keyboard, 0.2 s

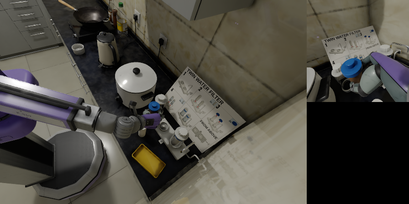R 77 631 366, 10 65 76, 99 0 -13, 36, tips 14 20 122, 24 70 123, 6 72 122, -8 28 67, -17 30 58. Base. Camera 812, 10 83 56, 99 -12 0

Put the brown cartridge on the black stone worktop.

> a39 f3 w7 q8 x15 ring 0 1 -2 little 0 1 -1
